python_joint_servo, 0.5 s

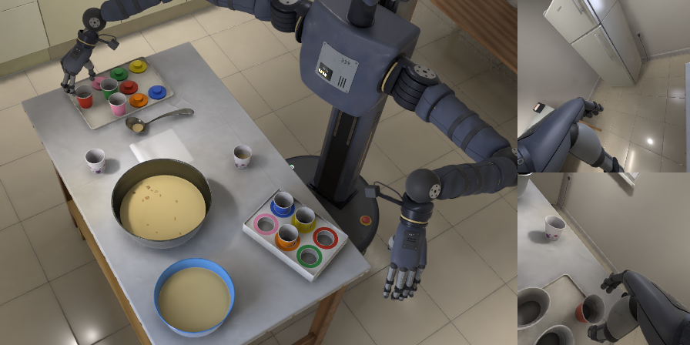R joints 80 75 -101 49 127 -43 -44, 533 -673 102, 0 0 -100, 100 4 0, 68, tips 15 5 125, 24 88 125, 7 88 125, -10 40 66, -22 39 60. L joints 107 76 -88 100 -113 86 -126, 539 471 337, 0 0 -100, -85 -52 0, 96, tips 15 12 123, 21 -106 124, 4 -106 125, -13 -107 122, -28 -104 102. Torso joints 656. Base. Camera 1257 581 1522, -49 -34 -80, -66 75 8
right.servo_j([1.395, 1.303, -1.759, 0.856, 2.224, -0.742, -0.765])
right.gripper.move(0.068)
right.move_thumb(0.015, 0.005, 0.125)
right.move_index(0.024, 0.088, 0.125)
right.move_middle(0.007, 0.088, 0.125)
right.move_ring(-0.010, 0.040, 0.066)
right.move_little(-0.022, 0.039, 0.060)
left.servo_j([1.865, 1.319, -1.532, 1.746, -1.971, 1.494, -2.208])
left.gripper.move(0.096)
left.move_thumb(0.015, 0.012, 0.123)
left.move_index(0.021, -0.106, 0.124)
left.move_middle(0.004, -0.106, 0.125)
left.move_ring(-0.013, -0.107, 0.122)
left.move_little(-0.028, -0.104, 0.102)
torso.move(0.656)
base.move(0.000, 0.000, 0.000)

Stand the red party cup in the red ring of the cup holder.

right.servo_j([1.312, 1.272, -1.732, 0.810, 2.293, -0.709, -0.826])
right.gripper.move(0.069)
right.move_thumb(0.015, 0.004, 0.125)
right.move_index(0.024, 0.089, 0.125)
right.move_little(-0.021, 0.039, 0.059)
